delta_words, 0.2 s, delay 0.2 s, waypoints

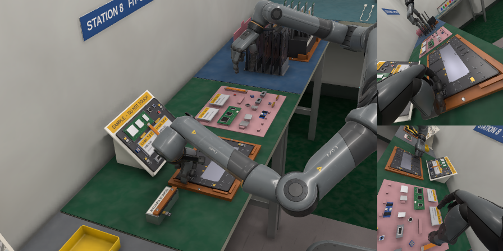R 176 723 1559, 0 100 0, -88 0 -47, 39, tips 17 8 124, 27 84 125, 6 44 75, -13 40 67. L -42 854 1061, 0 100 1, -26 1 -97, 0, tips 17 -33 108, 25 -55 109, 6 -45 63, -14 -43 56. Base. Camera 869, -3 53 85, 100 5 0

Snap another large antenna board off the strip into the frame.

R up 1 tipaway 0t500500500i500501500m500500500r500500500 L left 1 near 1 tipaway 0t500501500i500499500m500500500r500500500 B500500501
